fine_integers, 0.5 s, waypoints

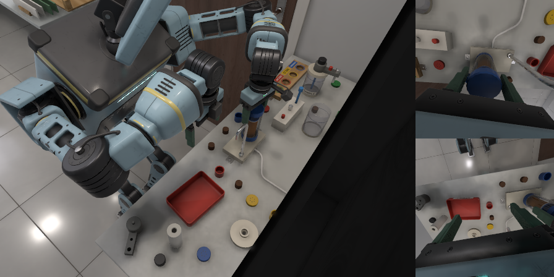R 432 -10 199, 0 0 -100, 0 100 0, 110. L 498 176 135, 0 -1 -100, -22 -98 1, 69. Base. Camera 728 -444 821, -34 52 -78, 82 57 2
43168,-1004,19865,-6,31386,-23,11000,49775,17611,13456,31137,-3452,-27,6895,0,0,0

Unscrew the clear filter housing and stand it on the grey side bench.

43188,-986,19850,-8,31385,-23,11000,49772,17605,13496,31206,-3073,-36,4716,3,15,3
